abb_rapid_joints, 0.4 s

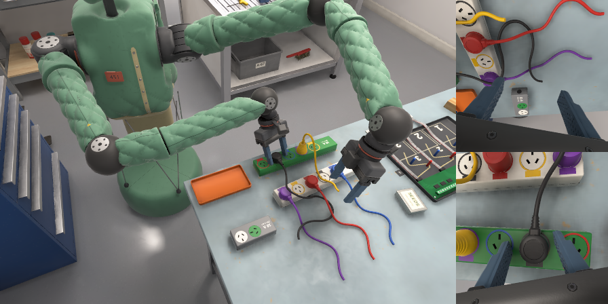R joints 86 -18 -85 87 -122 90 78, 589 495 55, 42 19 -89, 41 -91 0, 58. L joints -42 121 35 82 -48 74 -88, 819 584 178, 10 -32 -94, 99 -5 13, 76. Torso joints 482. Camera 1179 188 844, -63 14 -77, 22 98 0
T_ROB_R: MoveAbsJ [86.1,-17.6,-85.3,86.5,-121.8,90.1,78.1], vmax, fine, tool0;
T_ROB_R: g_MoveTo 58.2;
T_ROB_L: MoveAbsJ [-41.8,121.0,35.0,81.9,-48.4,73.7,-87.9], vmax, fine, tool0;
T_ROB_L: g_MoveTo 75.5;
Set_torso [482.4];

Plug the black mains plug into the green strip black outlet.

T_ROB_R: MoveAbsJ [86.3,-17.6,-85.0,86.5,-121.5,90.3,77.9], vmax, fine, tool0;
T_ROB_L: MoveAbsJ [-41.8,121.0,35.0,82.0,-48.4,73.6,-88.0], vmax, fine, tool0;
